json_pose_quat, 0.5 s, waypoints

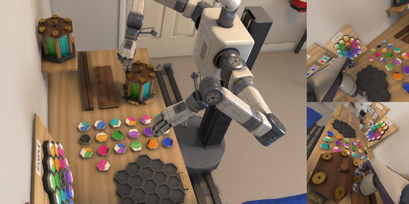R 492 5 163, 0 -1 -100, 45 89 -1, 18, tips 14 29 124, 24 61 125, 6 63 125, -10 40 60, -21 40 54. L 429 499 308, 0 0 -100, -100 0 0, 96, tips 15 12 123, 21 -106 124, 4 -106 125, -13 -107 122, -28 -104 102. Base. Camera 723 1140 1197, -22 -64 -74, -97 21 11
{"right": {"position": [0.492, 0.005, 0.163], "rotation": [0.000, 0.233, 0.972, -0.004], "gripper": 0.018, "thumb": [0.014, 0.029, 0.124], "index": [0.024, 0.061, 0.125], "middle": [0.006, 0.063, 0.125], "ring": [-0.010, 0.040, 0.060], "little": [-0.021, 0.040, 0.054]}, "left": {"position": [0.429, 0.499, 0.308], "rotation": [0.000, 0.707, -0.707, 0.000], "gripper": 0.096, "thumb": [0.015, 0.012, 0.123], "index": [0.021, -0.106, 0.124], "middle": [0.004, -0.106, 0.125], "ring": [-0.013, -0.107, 0.122], "little": [-0.028, -0.104, 0.102]}, "base": [0.000, 0.000, 0.000]}

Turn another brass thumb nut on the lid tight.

{"right": {"position": [0.493, 0.005, 0.163], "rotation": [-0.001, 0.653, 0.758, -0.002], "gripper": 0.003, "thumb": [0.015, 0.036, 0.123], "index": [0.023, 0.057, 0.124], "middle": [0.006, 0.057, 0.123], "ring": [-0.010, 0.041, 0.058], "little": [-0.021, 0.041, 0.051]}}
